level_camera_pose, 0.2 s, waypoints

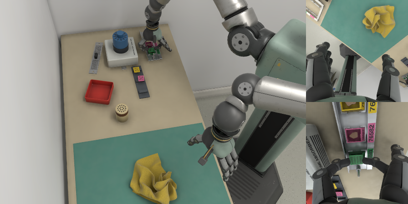R 38 1077 1101, 1 100 0, 97 -1 22, 26, tips 0 -25 129, 23 87 141, 0 20 130, -23 94 137. L 212 826 388, 0 100 0, -74 0 67, 126, tips 0 76 145, 23 -74 147, 0 -74 147, -23 -74 147. Base. Camera 1101, 3 81 58, 100 -4 0
R510769525501600500597499522026t500500500i500500500m500500500r500500500 L553707347500600500426500567126t500500500i500500500m500500500r500500500 B500500500

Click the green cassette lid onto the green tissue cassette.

R510770525501600500597499522012t500503498m500496498
